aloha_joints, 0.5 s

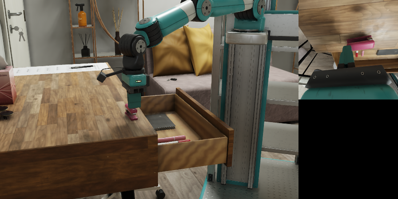R joints 29 83 33 0 64 22, 797 -412 816, 0 0 -100, -78 -63 0, 0. Torso joints 698. Camera 1748 -45 1150, -91 -30 -30, -31 95 -1
[0.502, 1.447, 0.569, 0.003, 1.125, 0.390, 0.00, 0.698]

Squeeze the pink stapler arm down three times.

[0.502, 1.555, 0.453, 0.003, 1.135, 0.391, 0.00, 0.698]
